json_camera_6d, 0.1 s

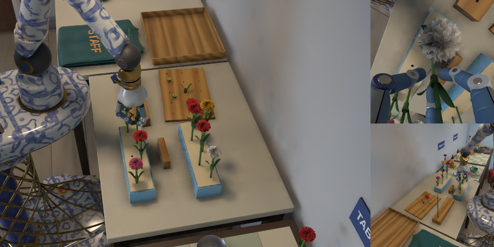R -159 -14 1467, 1 69 72, 97 -17 15, 22, tips 0 -19 146, 16 10 146, -16 9 146. Base. Camera 1225, 4 -70 -72
{"arm": {"position": [-0.159, -0.014, 1.467], "rotation": [-0.230, -0.703, 0.673, 0.973, -0.173, 0.152], "gripper": 0.022, "thumb": [0.000, -0.019, 0.146], "index": [0.016, 0.010, 0.146], "middle": [-0.016, 0.009, 0.146]}, "base": [0.000, 0.000, 0.000]}

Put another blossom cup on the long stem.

{"arm": {"position": [-0.159, -0.014, 1.467], "rotation": [-0.230, -0.703, 0.673, 0.973, -0.173, 0.152], "gripper": 0.026, "thumb": [0.000, -0.021, 0.146], "index": [0.017, 0.011, 0.146], "middle": [-0.018, 0.010, 0.146]}, "base": [0.000, 0.000, 0.000]}
